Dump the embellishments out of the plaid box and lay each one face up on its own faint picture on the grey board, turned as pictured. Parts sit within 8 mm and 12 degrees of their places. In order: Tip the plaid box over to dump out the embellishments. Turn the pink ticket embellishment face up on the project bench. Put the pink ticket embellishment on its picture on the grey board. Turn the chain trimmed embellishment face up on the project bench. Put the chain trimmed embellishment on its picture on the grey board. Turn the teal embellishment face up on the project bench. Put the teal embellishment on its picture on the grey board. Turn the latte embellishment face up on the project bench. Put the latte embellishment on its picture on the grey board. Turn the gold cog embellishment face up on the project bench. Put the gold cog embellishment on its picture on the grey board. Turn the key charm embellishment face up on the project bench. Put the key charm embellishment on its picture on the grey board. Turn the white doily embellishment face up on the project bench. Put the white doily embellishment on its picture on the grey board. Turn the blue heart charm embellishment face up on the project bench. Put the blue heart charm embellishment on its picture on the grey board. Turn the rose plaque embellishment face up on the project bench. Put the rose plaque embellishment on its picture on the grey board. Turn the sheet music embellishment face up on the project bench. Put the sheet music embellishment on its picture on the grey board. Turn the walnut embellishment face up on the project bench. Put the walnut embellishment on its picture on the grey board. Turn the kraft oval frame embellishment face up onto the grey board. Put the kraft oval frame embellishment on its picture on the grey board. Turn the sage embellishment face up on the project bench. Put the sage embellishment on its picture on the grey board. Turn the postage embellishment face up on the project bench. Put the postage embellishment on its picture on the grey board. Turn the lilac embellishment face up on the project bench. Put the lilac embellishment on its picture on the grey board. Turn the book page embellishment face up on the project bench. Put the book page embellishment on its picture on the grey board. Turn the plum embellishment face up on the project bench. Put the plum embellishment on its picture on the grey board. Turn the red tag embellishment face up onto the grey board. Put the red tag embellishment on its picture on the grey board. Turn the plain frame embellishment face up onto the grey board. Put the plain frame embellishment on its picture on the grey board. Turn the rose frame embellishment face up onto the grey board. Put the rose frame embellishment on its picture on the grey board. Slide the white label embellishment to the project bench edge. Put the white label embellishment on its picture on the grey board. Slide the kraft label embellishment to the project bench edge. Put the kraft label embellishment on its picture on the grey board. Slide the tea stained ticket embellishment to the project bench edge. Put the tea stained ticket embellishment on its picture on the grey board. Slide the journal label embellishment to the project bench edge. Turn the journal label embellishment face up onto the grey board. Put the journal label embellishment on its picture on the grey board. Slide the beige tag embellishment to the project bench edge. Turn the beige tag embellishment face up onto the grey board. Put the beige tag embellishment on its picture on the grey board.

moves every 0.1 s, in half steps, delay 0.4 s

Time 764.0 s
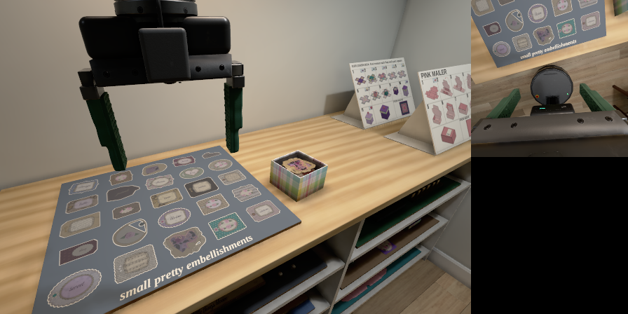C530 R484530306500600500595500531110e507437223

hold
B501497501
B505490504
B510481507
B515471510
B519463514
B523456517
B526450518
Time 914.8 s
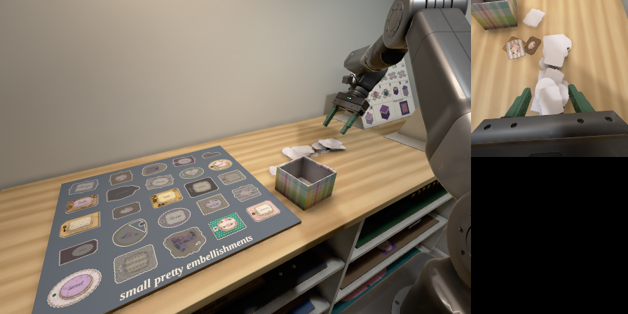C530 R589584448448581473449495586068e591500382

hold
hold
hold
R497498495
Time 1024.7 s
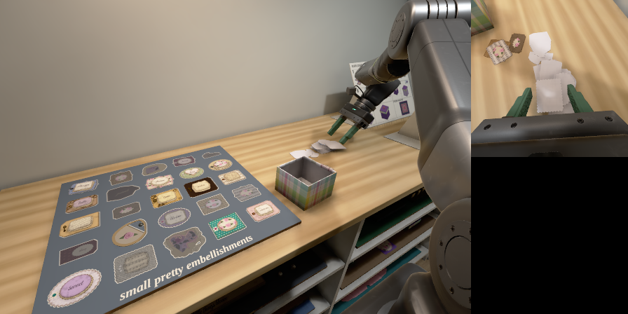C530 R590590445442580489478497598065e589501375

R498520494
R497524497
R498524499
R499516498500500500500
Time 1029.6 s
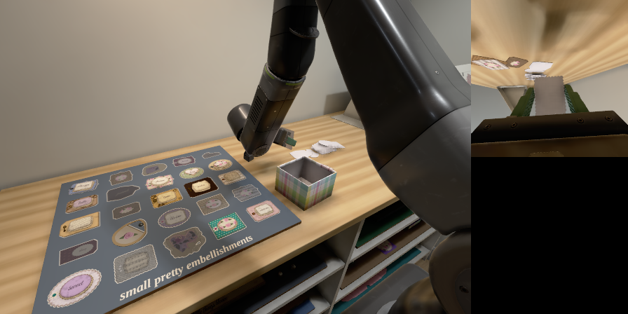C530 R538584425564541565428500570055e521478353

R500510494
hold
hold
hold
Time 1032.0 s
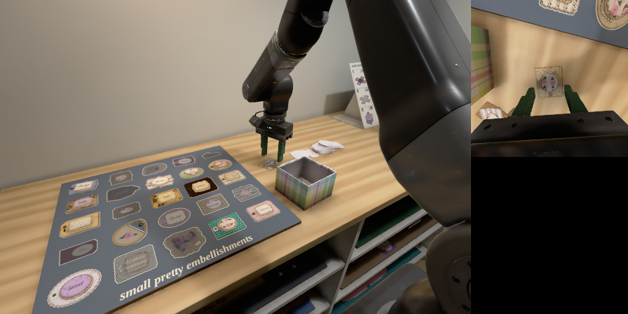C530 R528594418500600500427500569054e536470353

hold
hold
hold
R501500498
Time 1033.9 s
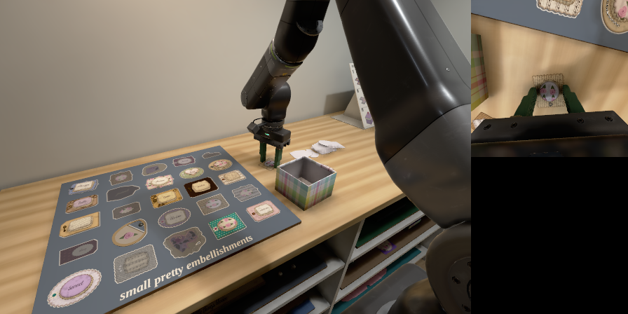C530 R527600417500600500428500569048e534473355

R501500498500500500497
R501500498500500500497
R499500498500500500497
hold
R499500498500500500497
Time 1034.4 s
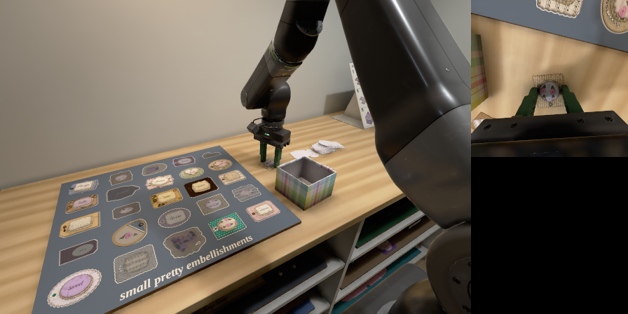C530 R527600417500600500428500569044e534473355

hold
R501500498500500500497
hold
R501500498500500500497
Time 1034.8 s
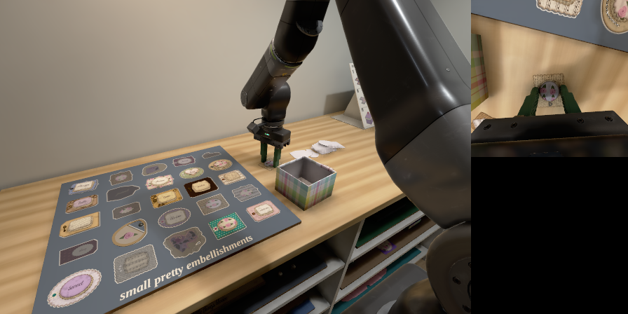C530 R527600417500600500428500569037e534473355

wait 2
R499498498
R499490498
R499478498
R501472498
R501474498
R500484500
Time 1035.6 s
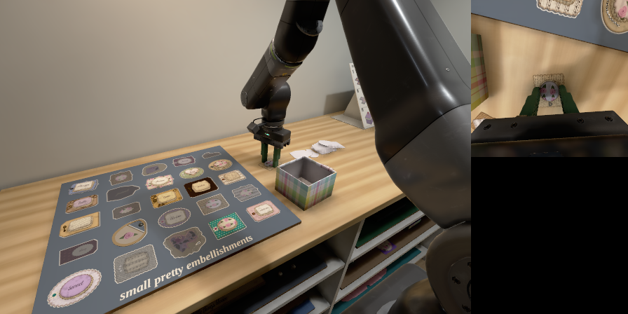C530 R527600417500600500428500569035e534472354

hold
hold
hold
R495490491500510500500
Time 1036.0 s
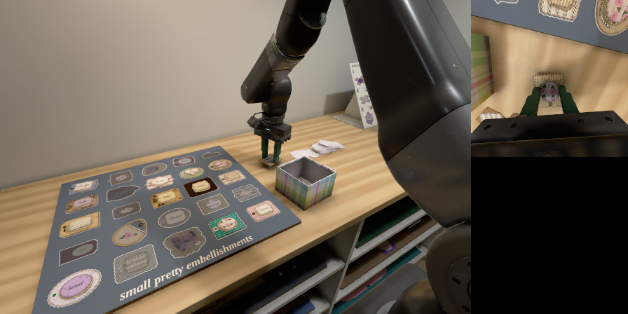C530 R527595417500600500428500569035e535470352

R490480484500526500500
R478478471502552499500
R466482457500576500500
R460486451500590500500
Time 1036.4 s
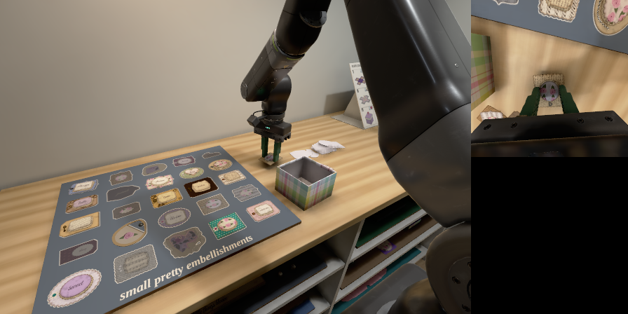C530 R527594417500600500429500570035e535469351

R460490451500594500500
R459492449500594500500
R459494449500596500500
R459496449500596500500
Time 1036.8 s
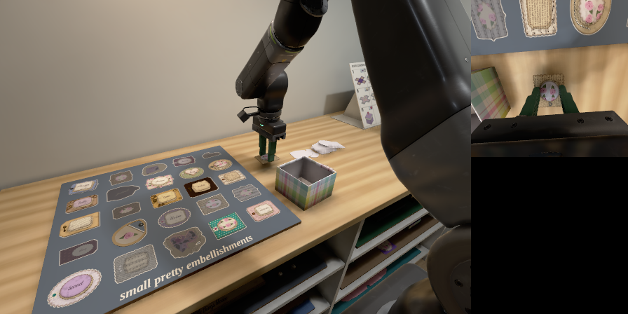C530 R522591411500600500459500591035e533466347

R459496449500596500500
R459498449498596501500
R459498449499596502500
R459496449501596502500
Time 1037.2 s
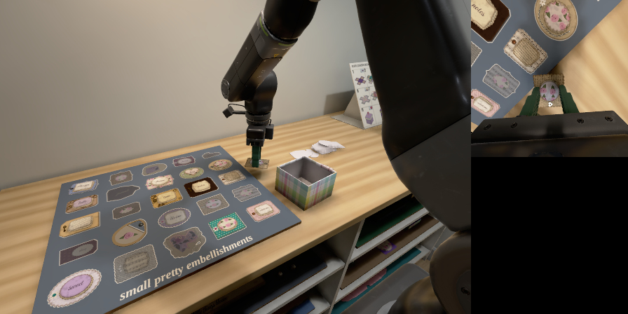C530 R511589399500600501538499592035e527461338

R459496449500596500500
R459496449500596500500
R459498449500596500500
R460500451500594500500
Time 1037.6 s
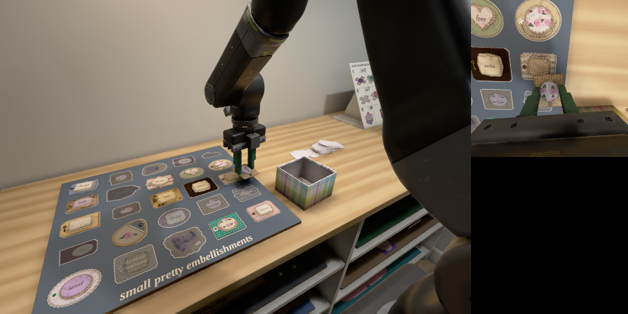C530 R503589389500600500586500551035e524459333

R460504451499594502500
R462510450501594502500
R465520453500588500500
R477532467500560500500
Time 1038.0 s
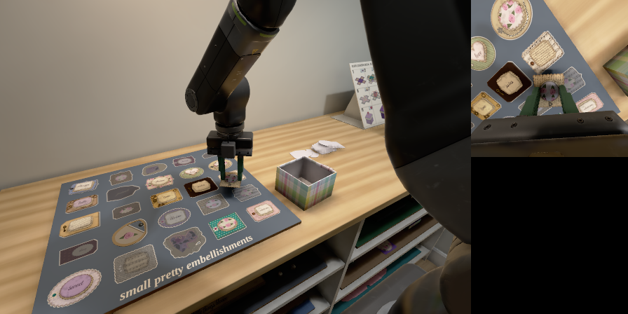C530 R493588376501600500596499471035e519457324

R490538484500530500500
R497528495501512502500
R502514499501502502508
R504504499
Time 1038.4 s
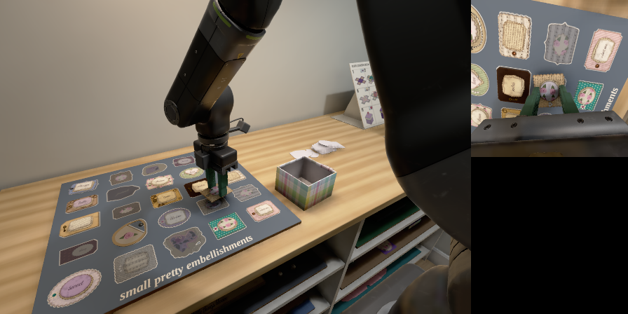C530 R484592366501600500557500418035e513459321

hold
hold
hold
hold
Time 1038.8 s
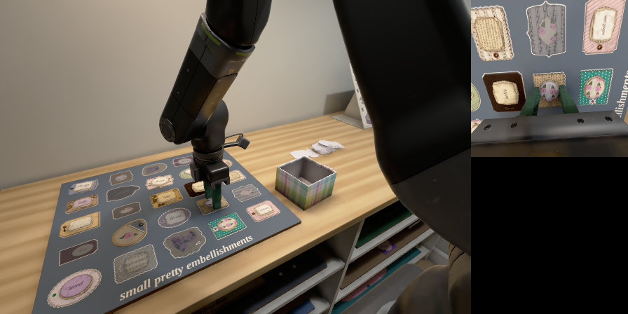C530 R483597365500600500550500414035e510461322

hold
hold
R502498501
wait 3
R502480499
R507460504500496500500
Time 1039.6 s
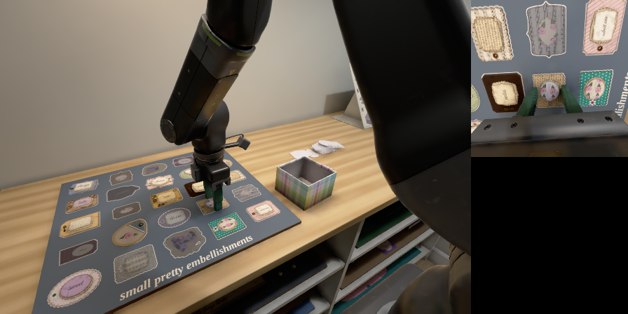C530 R484597365500600500551500414043e510461322

R526436518501484498500
R545422536505470495524
R569430556508456492500
R587452572512444491500
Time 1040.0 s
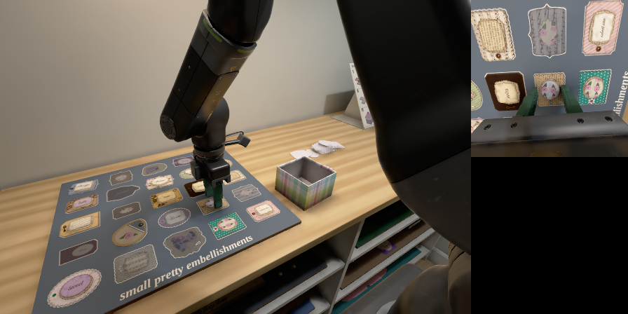C530 R484595365500600500551500414043e511460322

R598472579514438490500
R600486581516434491500
R600496581517434493500
R598498581519434495500
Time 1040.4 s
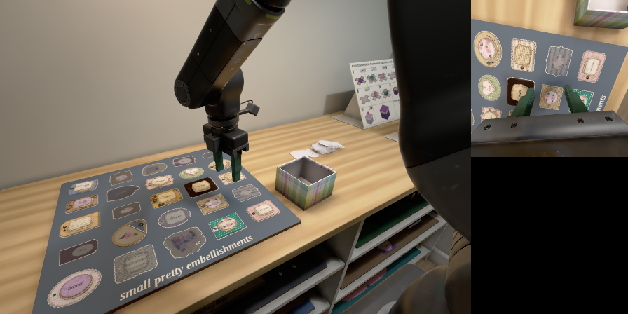C530 R498579378504600507576501435067e525452319

R598500579518434499500
R595500578519436501500
R590500575517442502500
R585500569515446502500
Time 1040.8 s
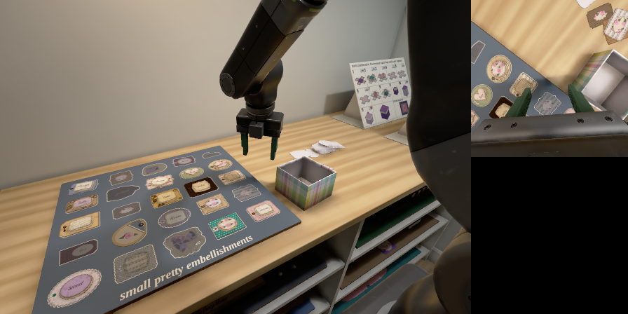C530 R520577396502598521598503481067e536451325

R579500564514446505500
R577498562514448505500
R577498562512448505500
R585498569513444509500
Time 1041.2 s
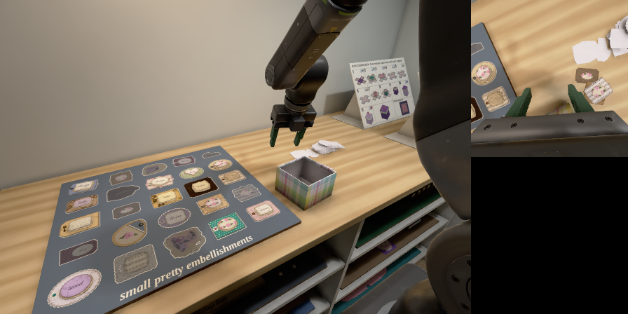C530 R540578413487594530596505526067e548452334

R593500577513438511500
R598506579512434513500
R596512580508434514500
R587526572508440514500
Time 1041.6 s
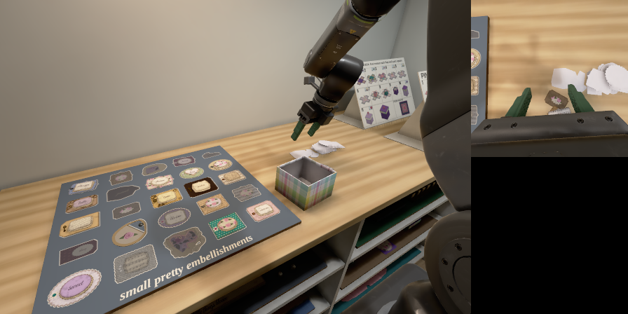C530 R555577426472591531581505558067e558456341

R574542561506450513500
R548544539504466507500
R521538517503484503500
R505520503
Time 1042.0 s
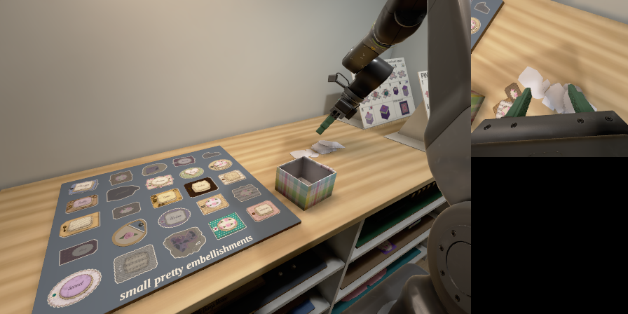C530 R579581446448584516539507592067e581479364

hold
hold
R498498499500500500500
hold
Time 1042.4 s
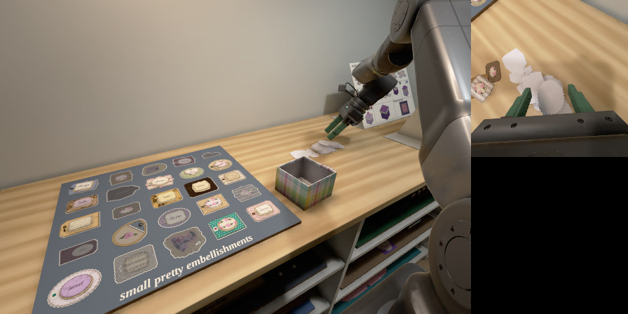C530 R586590451442581508523507597067e587494372

R499502496
R501512496
R501522498
R499526498501500502500
R499522496
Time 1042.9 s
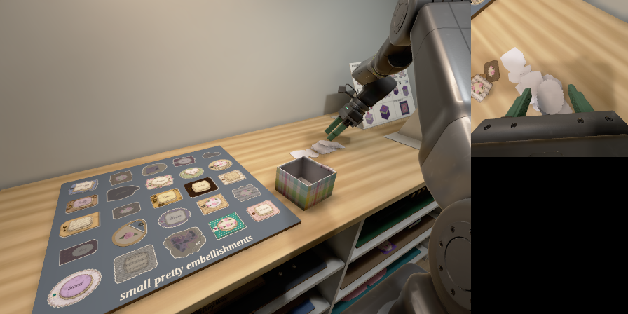C530 R586590451442581508523507597067e587494372

R501514496
R499506498
R499502498
hold
